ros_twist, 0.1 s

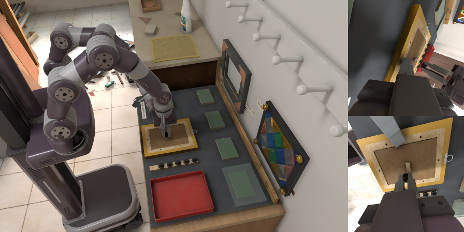R 434 -193 87, 0 1 -100, 99 -16 0, 13. L 447 -99 51, 16 -79 -59, 11 -58 81, 0. Base. Camera 264 -912 923, 20 68 -71, 94 -33 -5

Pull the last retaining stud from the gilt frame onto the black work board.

right_twist: {linear: {x: -0.150, y: -0.182, z: 0.003}, angular: {x: 0.00, y: 0.00, z: 0.00}}
right_gripper: {position: 0.000}
left_twist: {linear: {x: 0.000, y: 0.000, z: 0.000}, angular: {x: 0.00, y: 0.00, z: 0.00}}
left_gripper: {position: 0.000}
cmd_vel: {linear: {x: 0.000, y: 0.000}, angular: {z: 0.00}}
